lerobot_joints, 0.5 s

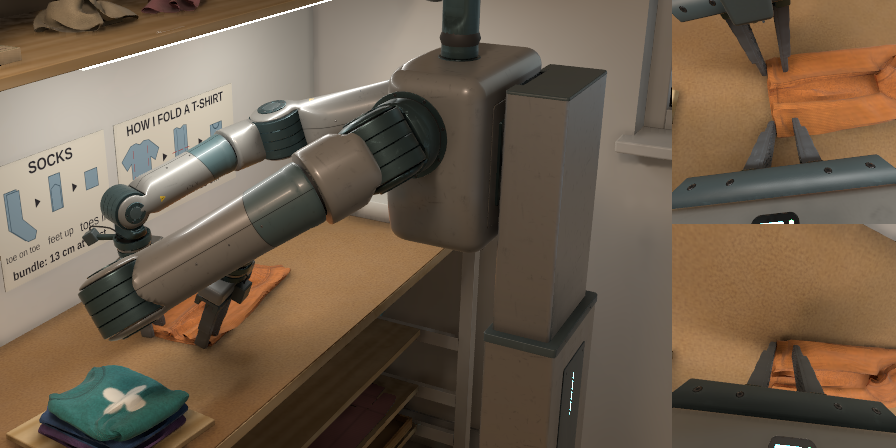R joints 76 -20 -103 48 -95 83 62, 585 198 16, -3 -14 -99, 14 -98 14, 31. L joints 55 47 -91 136 -149 85 99, 467 181 19, 40 -7 -91, 11 -99 12, 31. Torso joints 746. Base. Camera -554 1451 892, 47 -80 -37, -87 -50 -1
{"right_j1.pos": 76.4, "right_j2.pos": -20.3, "right_j3.pos": -103.3, "right_j4.pos": 47.6, "right_j5.pos": -95.3, "right_j6.pos": 83.4, "right_j7.pos": 62.2, "right_grip.pos": 24, "left_j1.pos": 55.5, "left_j2.pos": 47.2, "left_j3.pos": -90.8, "left_j4.pos": 135.9, "left_j5.pos": -148.9, "left_j6.pos": 84.8, "left_j7.pos": 98.6, "left_grip.pos": 24, "t1.pos": 746.0, "forward.pos": 0.0, "left.pos": 0.0, "turn_left.pos": 0.0}

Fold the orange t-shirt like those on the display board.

{"right_j1.pos": 76.1, "right_j2.pos": -20.7, "right_j3.pos": -103.5, "right_j4.pos": 46.6, "right_j5.pos": -95.2, "right_j6.pos": 83.7, "right_j7.pos": 61.6, "right_grip.pos": 15, "left_j1.pos": 55.1, "left_j2.pos": 47.5, "left_j3.pos": -90.7, "left_j4.pos": 135.5, "left_j5.pos": -149.4, "left_j6.pos": 83.7, "left_j7.pos": 98.5, "left_grip.pos": 15, "t1.pos": 745.6, "forward.pos": 0.0, "left.pos": -0.2, "turn_left.pos": 0.0}
